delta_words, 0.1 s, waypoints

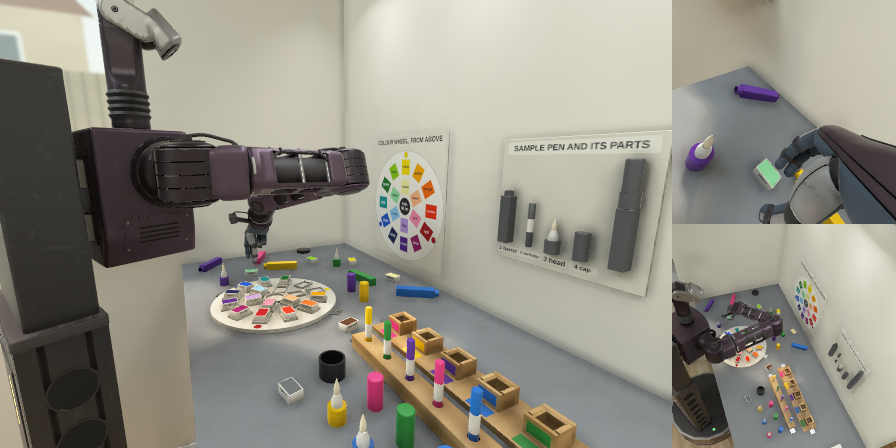R -245 279 941, -3 100 -2, -43 0 90, 36, tips 12 15 105, 20 63 105, 6 64 105, -8 34 55, -18 33 50. Base. Camera 349, 0 19 98, 100 1 0

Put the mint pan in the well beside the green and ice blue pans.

R left 13 down 10 away 29 tipaway 1 cw 10 tipright 1 close 1t500499500i500500500m500500500r500500500l500500500 B500500500
